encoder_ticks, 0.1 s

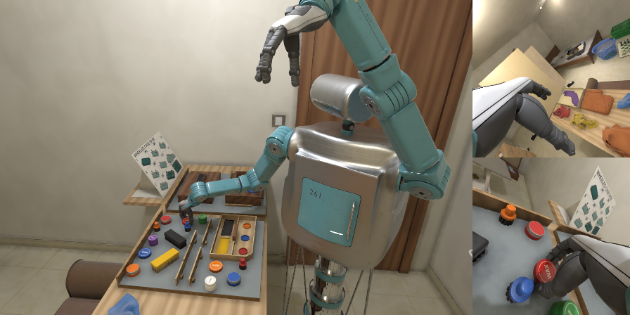R joints -18 30 32 99 0 -86 77, 220 -634 34, 0 0 -100, -16 -99 0, 51, tips 15 12 125, 24 77 125, 6 78 125. L joints 149 -16 -57 14 62 -104 29, 447 7 773, 19 0 -98, -98 0 -19, 96, tips 15 12 123, 21 -106 124, 4 -106 125. Torso joints 435. Base. Camera 923 320 847, -69 -62 -39, -66 75 -1
1844,2390,2417,3171,2045,1074,2923,51,15,12,125,24,77,125,6,78,125,3742,1861,1399,2204,2750,860,2376,96,15,12,123,21,-106,124,4,-106,125,435,0,0,2048

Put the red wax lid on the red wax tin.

1844,2390,2417,3171,2045,1074,2923,35,15,17,125,24,75,125,6,76,125,3742,1861,1399,2204,2750,861,2377,96,15,12,123,21,-106,124,4,-106,125,435,0,0,2048
